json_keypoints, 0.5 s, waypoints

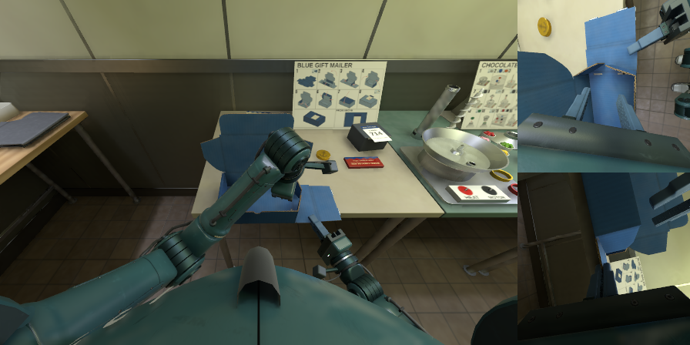R 406 -167 1, 91 42 1, -1 -1 100, 2. L 437 -79 127, 39 -15 -91, -87 28 -41, 48. Base. Head 0 46. Camera 110 0 515, 70 0 -72, 0 -100 0
{"right": {"points": [296.7, -216.7, 0.4, 405.9, -166.7, -9.6, 405.7, -166.9, 12.5]}, "left": {"points": [390.2, -61.2, 236.1, 407.1, -69.4, 112.7, 466.4, -88.3, 141.1]}, "base": [0.0, 0.0, 0.000], "head": [0.000, 0.798]}

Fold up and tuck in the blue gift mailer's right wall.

{"right": {"points": [296.3, -217.0, 0.4, 405.5, -167.1, -8.7, 405.3, -167.1, 11.7]}, "left": {"points": [421.9, -124.3, 189.8, 430.4, -146.0, 67.2, 494.7, -142.7, 90.2]}, "base": [0.2, 0.5, -0.001]}
